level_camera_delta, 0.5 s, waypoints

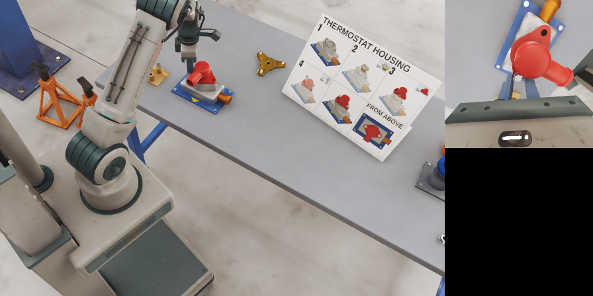R -84 1034 997, 0 100 0, 1 0 -100, 22. Base. Camera 1144, 2 84 54, 100 -2 0

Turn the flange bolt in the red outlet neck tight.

R500500500500503500478 B500500500
